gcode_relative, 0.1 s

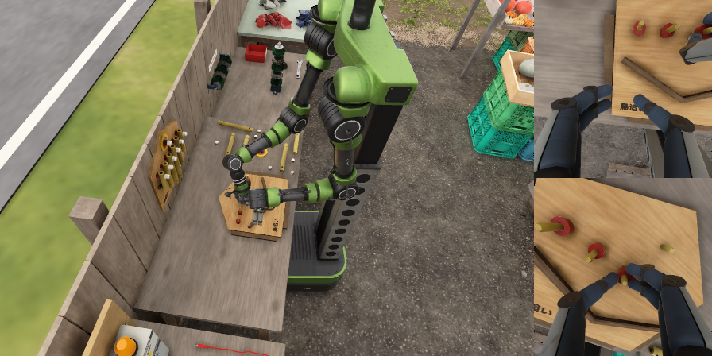R 401 87 848, 0 -5 -100, 58 -81 4, 10, tips 0 -14 144, 12 13 146, -12 13 146. L 321 215 912, 1 6 -100, -16 -99 -6, 29, tips 0 23 146, 12 -23 147, -12 -23 147. Base. Camera 346 1009 2225, -4 -61 -79, -100 1 4

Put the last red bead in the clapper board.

T1 G91 G1 X-0.1 Y0.0 Z-3.5 A0.0 B0.0 C0.0 S0.0
T1 M100 (thumb) 0.0 -4.1 1.4
T1 M100 (index) 0.0 3.6 1.2
T1 M100 (middle) 0.0 3.4 1.4
T2 G91 G1 X0.0 Y0.0 Z0.0 A0.0 B0.0 C0.0 S30.0
